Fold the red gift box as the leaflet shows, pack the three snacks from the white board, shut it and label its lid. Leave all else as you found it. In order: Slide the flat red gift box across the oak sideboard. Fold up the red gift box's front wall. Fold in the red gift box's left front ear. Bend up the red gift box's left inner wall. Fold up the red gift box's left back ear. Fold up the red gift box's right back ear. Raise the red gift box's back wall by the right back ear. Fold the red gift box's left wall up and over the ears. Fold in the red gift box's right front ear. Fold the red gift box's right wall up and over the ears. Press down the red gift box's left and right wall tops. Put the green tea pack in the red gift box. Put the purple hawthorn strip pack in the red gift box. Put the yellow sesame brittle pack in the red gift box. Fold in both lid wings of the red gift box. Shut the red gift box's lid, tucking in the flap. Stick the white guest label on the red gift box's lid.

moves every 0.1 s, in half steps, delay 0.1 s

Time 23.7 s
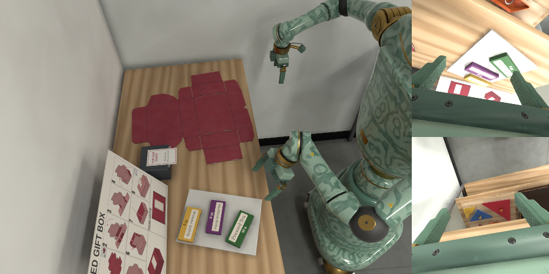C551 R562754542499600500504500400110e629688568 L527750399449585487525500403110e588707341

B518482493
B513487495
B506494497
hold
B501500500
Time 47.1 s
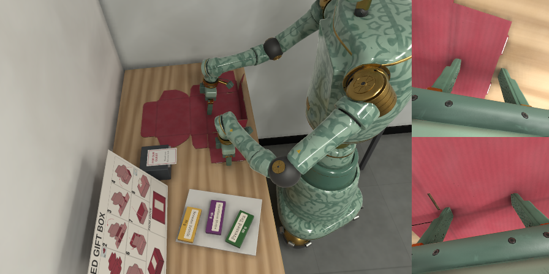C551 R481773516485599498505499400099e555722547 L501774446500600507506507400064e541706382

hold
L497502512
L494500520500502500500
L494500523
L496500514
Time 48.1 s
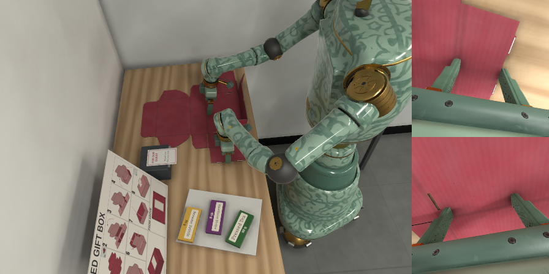C551 R481773516485599498505499400099e555722548 L501773448500600506505506400065e540706385

L497468515
L498464518
L497464522
R504516501 L497464529
L498464535504500501500
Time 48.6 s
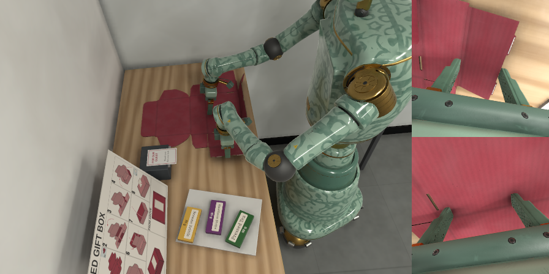C551 R482773516486599498505499400099e555722548 L501765450500600505505505400065e537702385

L498466539507500500500
L496470545512500501500
L497474551516502501500
L496480555518502502500
L495490557518500502500
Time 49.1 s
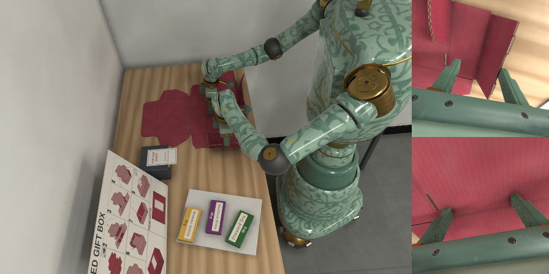C551 R482773516485599498505499400099e555722548 L500756459500599511505511401065e534699389

L495500554516500501500
L496508548516500501500
L490512537513500502500
L458510515507498507500
L421506495499496512500
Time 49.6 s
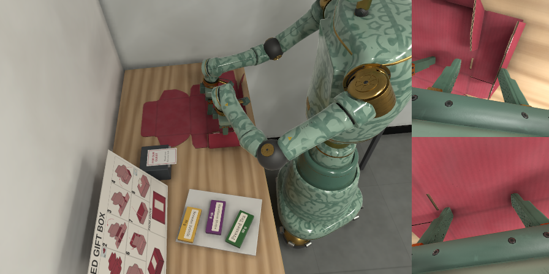C551 R482773516485599498505499400099e555722547 L500755471499597523505523403064e533702394

L402502485497494515500
L405506480494492516500
L423524475487494513500
L447546467477496509500
L473570472479498505500
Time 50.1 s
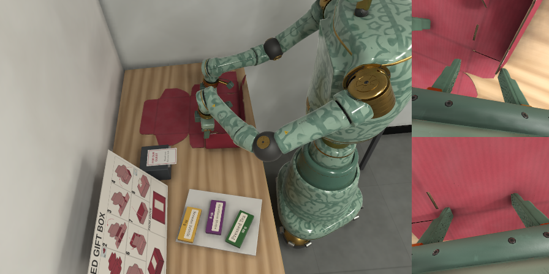C551 R482773516486599498505499400100e555722547 L479758468488598518508519402064e531700402

L491580482484500502500
L498566492
L499536497
L500514500499500502500
hold
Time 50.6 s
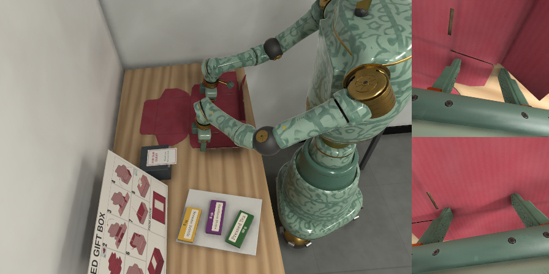C551 R482773516486599498505499400100e555722547 L475773464486599507508508401064e532704409

hold
L488502514500506500500
L479500527500510500500
L482500527
L493500514
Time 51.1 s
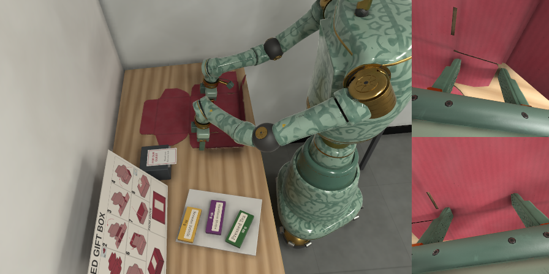C551 R482773516486599498505499400100e555722547 L473773467486599506505507400064e531703414

L497498508
L497496508504502501500
L497488508
L497482508
L499474509
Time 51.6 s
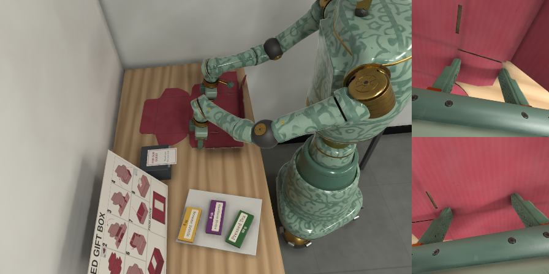C551 R482773516486599498505499400099e555722547 L472773468486599506503507400065e531703415

L499470512
L499464516
L500462522
L500462529
L500464536
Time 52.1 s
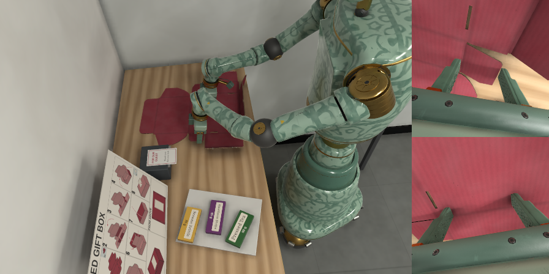C551 R482773516486599498505499400099e555722547 L472765470486599506503507400065e530700414

L498466542509500501500
L499468548517500500500
L499476552522500500500
L500486558523500501500
L499498559523500501500
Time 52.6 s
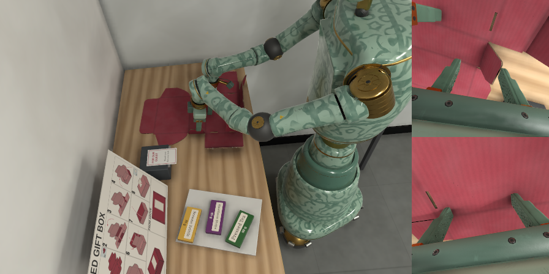C551 R482773516486599498505499400099e555722547 L473755479486598514504515401065e528697418

L498510557524502500500
L498524549524502500500
L498536539523500501480
L498550518522498500500
L499544509522500500472
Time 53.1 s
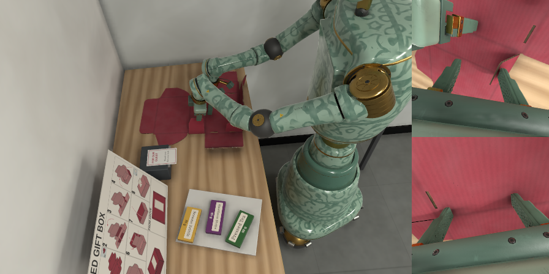C551 R482773516486599498505499400099e555722547 L473757493486593533503534406050e530700423

L499546494516500501500
L499544490512500501494
L499536487507500500500
L499526490
L501516496
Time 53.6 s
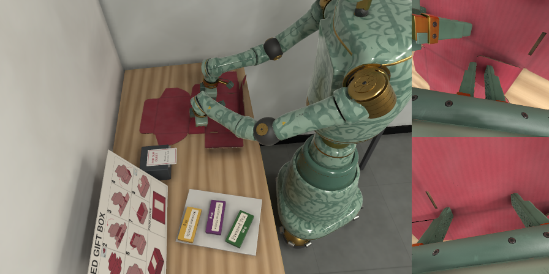C551 R482773516486599498505499400099e555722547 L473768493486588545503546411016e534707420

R503510507503500499490 L500508500497500501508
R498484528503506499500 L509488501486500500500
R492458555503510499490 L522472500474502499511
R480454576497510501500 L547474505468502500500e487480501
R474474589494508501490 L568488510466504501526
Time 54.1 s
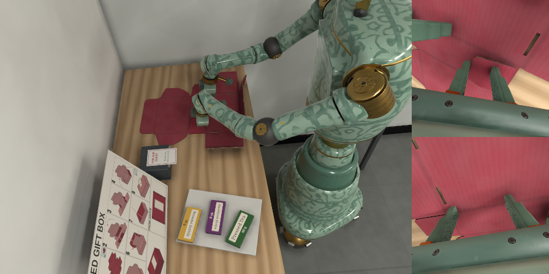C551 R481769521486599499501499400079e555722550 L474767492486592537503538407035e533706421

R469488593493504500500 L569504515466504504500
R469496590493504500495 L560514521467502507539
R473518576494504501500 L549522524467500509500
R479538556496502502500 L537526525470500509500
R490538529 L519526515482500505500
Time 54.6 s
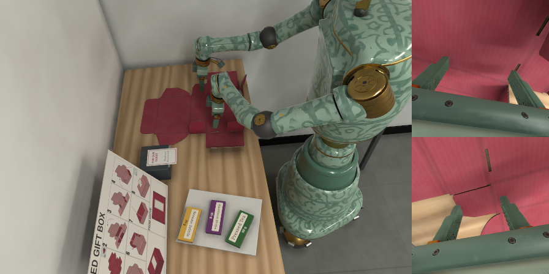C551 R474766542486599495497494400064e552715559 L489768495483598511500511401100e533705427

R496526509 L507524504493500503500
R499514497 L504522498
R501504496500500500500 L501520498
L503516499
hold
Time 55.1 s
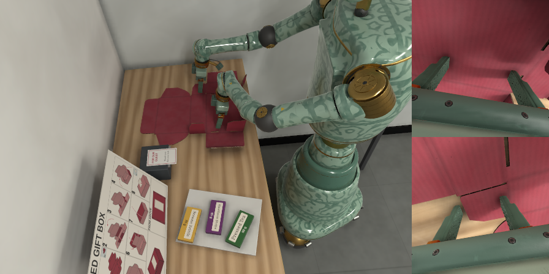C551 R472773547486599493497493400064e551714559 L492773498478598500500500400100e536705434

hold
hold
R503502492
R503500485
R503500485
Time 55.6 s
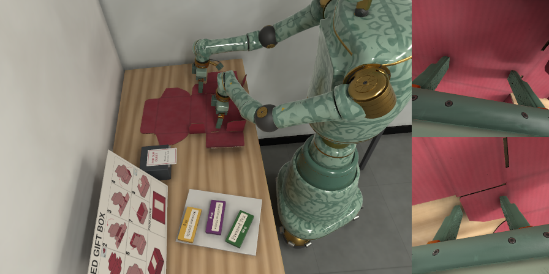C551 R472773547486599493496493400064e552715559 L492773498478598500500500400100e536706434

R501500488
hold
R499498490
R499490490
R501484488
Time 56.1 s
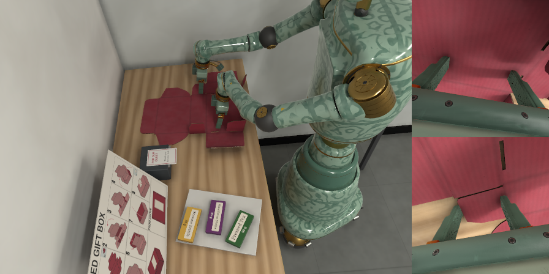C551 R472773546486599494497494400065e552715558 L492773498478598500500500400100e536706434

R499478487
R500472486
R499466480
R501464474
R498464467
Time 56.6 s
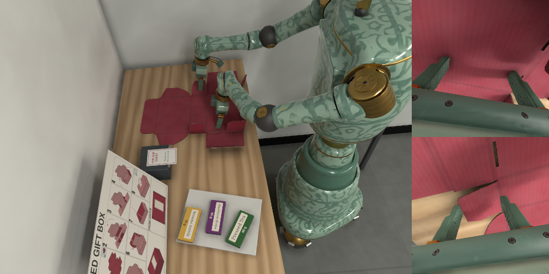C551 R472766545486599495496494400065e552715559 L492773498478598500500500400100e536706434

R498468460
R499470456488500499500
R497474450481500499500
R499480444476500500500
R498488438476500500500
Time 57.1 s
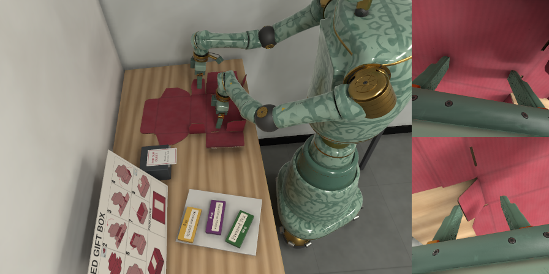C551 R472756536486599490496489401065e550714557 L492773498478598500500500400100e536706434

R499502441476500500500
R497514443476500500500
R499526448476500500500
R498536460476500500480
R499550480477500499500
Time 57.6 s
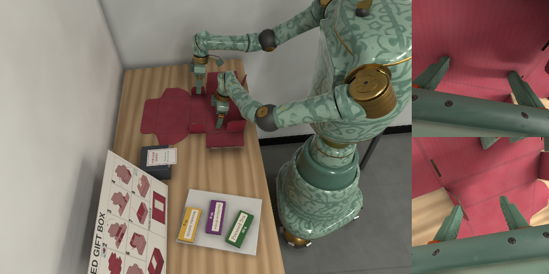C551 R472754521485595471496470405063e550715552 L492773498478597500500500400100e536706434

R498544492477500502460
R501544506484500502478
R498542513489500502493
R498534513
R501526510
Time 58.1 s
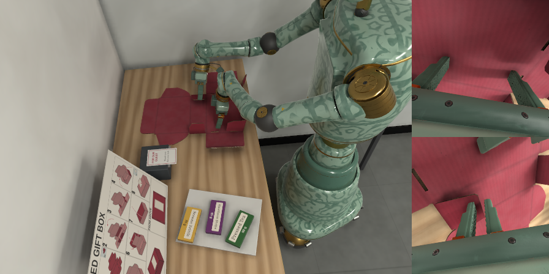C551 R472766520486589456496455411016e552718552 L492773498478598500500500400100e536706434

R499516504500500500500
R499506502501500498524
R499480497513500499500
R500460500524500500520
R495456511532500502500
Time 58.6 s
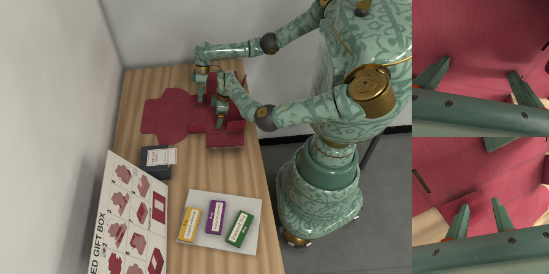C551 R472768520486590458496457410039e552718551 L492773498478598500500500400100e536706434

R491466528535500505496
R485480543536498507500
R480492552535498509491
R473500554532498514500
R468502551527498518500
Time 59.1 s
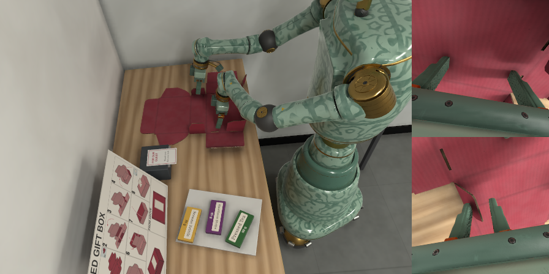C551 R470760528481597488498487401030e550715553 L492773498478598500500500400100e536706434

R479502532518498512500
hold
R497500501
hold
R499502502
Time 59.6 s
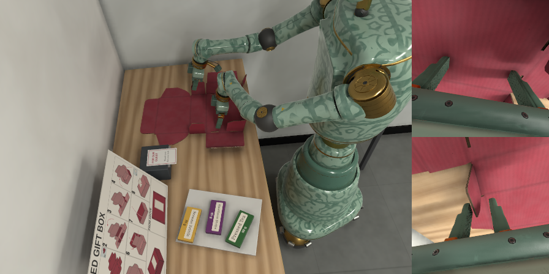C551 R465760535473596501499501400030e550715554 L492773498478598500500500400100e536706434

R500502500500500500496
R499502502
R497502501500500500496
hold
R499500502500500500496
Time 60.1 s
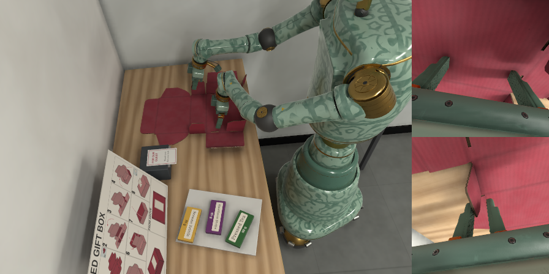C551 R465760535472596501499501400022e550715554 L492773498478598500500500400100e536706434

R499500502
R499500502498500499496
hold
R500500500500500500496
hold
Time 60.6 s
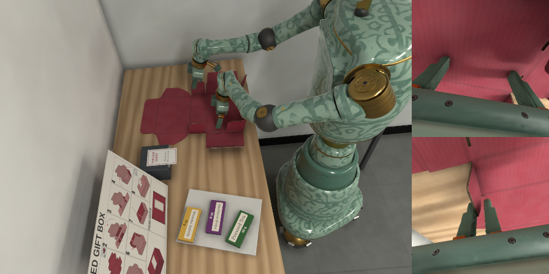C551 R465760535473596500499500400014e550714554 L492773498478598500500500400100e536706434

R500502500500500500497
hold
R500500500499500502497
R504496501499500504500
R509494501501500510500
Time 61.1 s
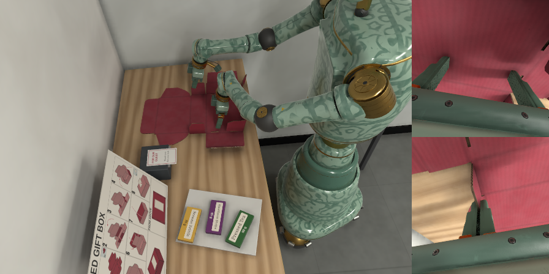C551 R465760535472596500499500400002e550715555 L492773498478598500500500400100e536706434

R514490500500498514500
R523486498500498517500
R528486497499498519506
R532486495499496519500
R535488495498496521500
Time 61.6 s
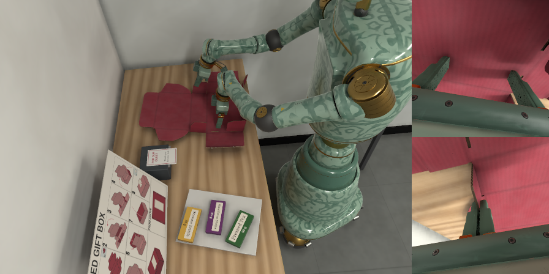C551 R469758536457590502498501400002e560721561 L493773498479598501499500400100e536706434

R539490492498496518500
R546496492498496511500
R549502492498496503506
R550512490
R549518492e534506521
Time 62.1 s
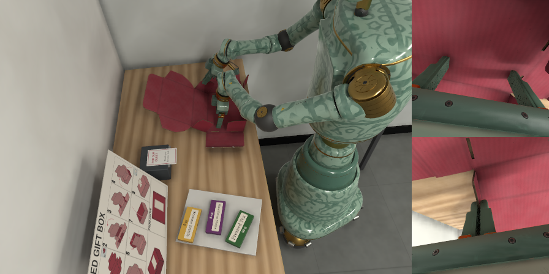C551 R478755536442582502498501400003e573727567 L493773499479598501498500400100e536706434

R549526492
R546532492
R543538493
R539540492
R532542492
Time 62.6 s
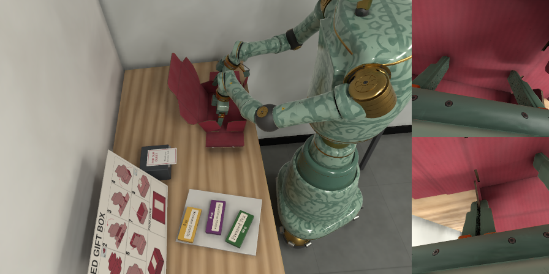C551 R489759536442581502498500400003e582729572 L493773499479598501498500400100e536705434

R522536493
R512526493
hold
hold
hold
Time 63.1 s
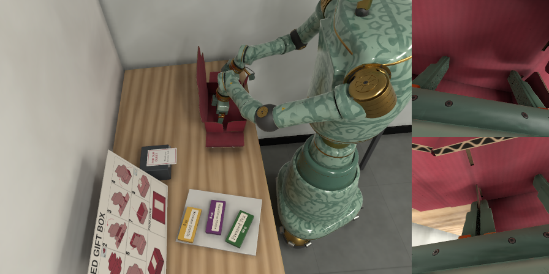C551 R494764536443582501498500400003e587730573 L493773499479598501498500400100e536706434

R499514494501496496490 L503504502498500499500
R499516494 L509486504500504500460
L512446501503504499460
L507410490509500501460
L511400473518500502460e471476418
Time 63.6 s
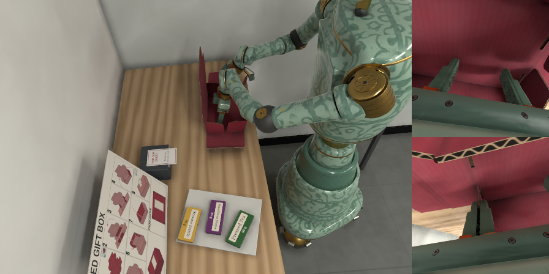C551 R494764536442582500499500400002e587730573 L495768499479598502496501400060e535705431

L515406452524500504460
L510436427525500505481
L501464409523498506500
L494488397518498505500
L490498392516498506500
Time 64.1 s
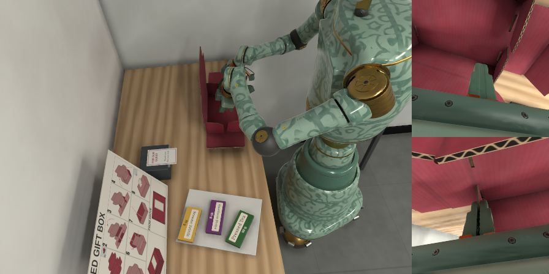C551 R494764536442582500499499400002e587730573 L497749485474594520496520402000e532703404

L487504390514498507500
L489508391513498506500
L489516394514498507500
L488528400516496508500
L487546409519496511500
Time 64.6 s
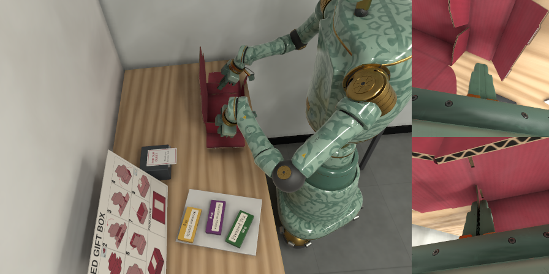C551 R494764536442582500499499400002e587730573 L495750459469590531497532405000e545704374

L488564425524496511500
L489578466525492517500
L488582507524488521500
L494554544519490515500
L500516560514496507500
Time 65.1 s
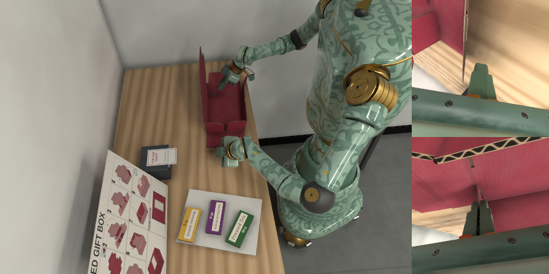C551 R494764536442582500499499400002e587730573 L491767443455576547497551414000e562711363

L501480556523498501500
L503458543533500498510
L502446540537500498507
L500446546534500499529
L500458558524500500500
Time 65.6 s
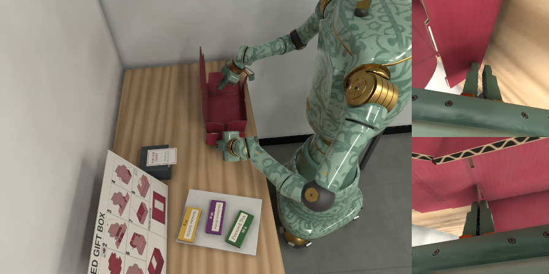C551 R494764535442582500499499400002e587730573 L492762455452562562498570428004e563715366

L501472566510500499540
L502488572502500501513
L502496572500500500504
L502502572
L501504566497500501500e482520555
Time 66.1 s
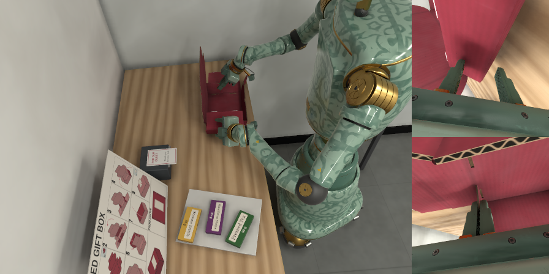C551 R494764535442582500499499400002e587730573 L492756472452555568498577436052e561721376

L501508544486500500500e479510546
L502508523471500500500
L500508514466502501500
L498506513466502501503
L498506513467500499500
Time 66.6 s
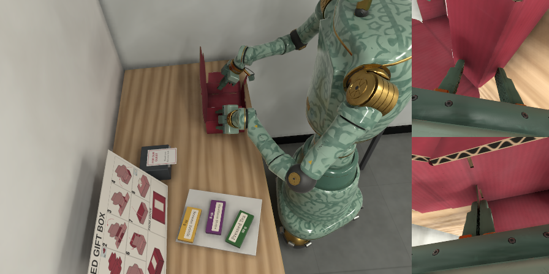C551 R494764536442582501498500400002e587730573 L493757482452566557497564423053e555724387

L498508511467500502500
L499510509467500502497
L498512506466500501500
L498512506467500499500
L498512506466502501496
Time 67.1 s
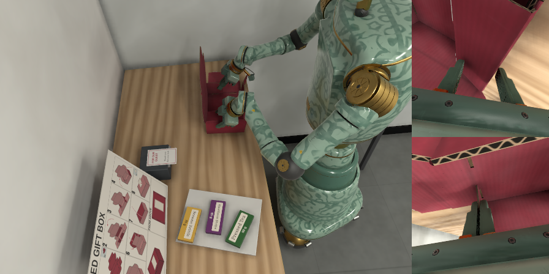C551 R494764536442582501498500400002e587730573 L493759483451580533497537407054e549723399

L499516502466502501500
L497520501468500500493
L498526496471500500500e490494537
L500530493476502500493
L499540480484502499500
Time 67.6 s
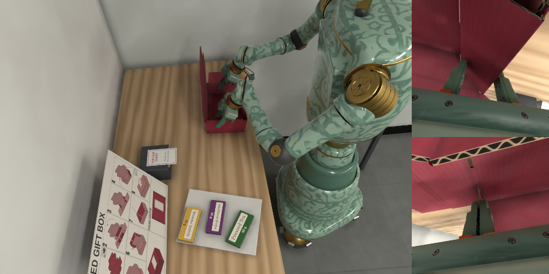C551 R494764536442582501498500400002e587730573 L492761483450586507497507400045e545721411

L500550471492502497490
L499556473493500496490
L500562478490500493490
R499512497502498494500 L500570478488500492490
R494502498500500500500 L494504498500500500490
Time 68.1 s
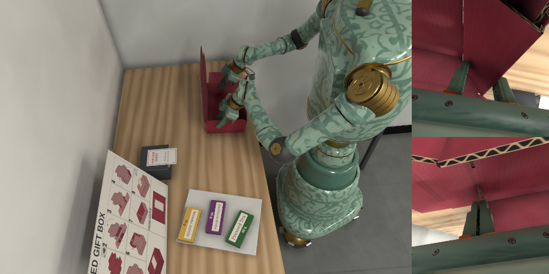C551 R494764536442581500499499400002e587730573 L492763482446584504496502400038e546722412

L494500498501500498490
R494502498 L494500498498500496490
L501504498495502497490
R501502498501498498500
hold
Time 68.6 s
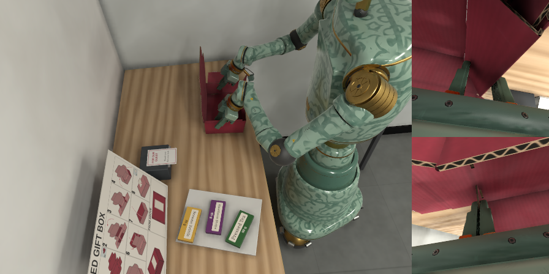C551 R493764536442581500498499400002e587731573 L491763482446584504497504400035e546722411

hold
hold
L503500502498502499490
hold
L502502504498502499490
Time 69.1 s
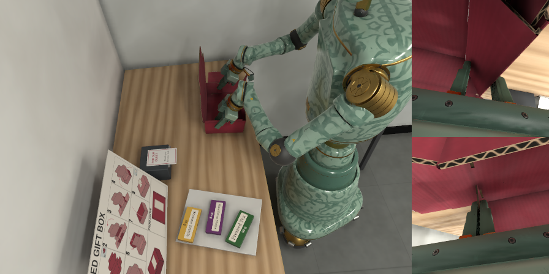C551 R493764536442582500498499400002e587730573 L491763481446584504497503400032e546722411

L501502503498502499490
L501500503498502499490
L502500504498502499490
L502500504498502499490
hold
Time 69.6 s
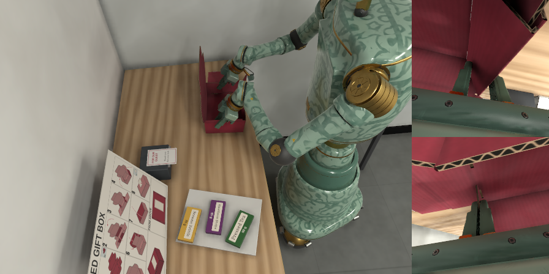C551 R493764536442582501497499400002e587730573 L491763481446584504498503400028e546722411

hold
L502500504498504499490
hold
L501500506498502499490
hold
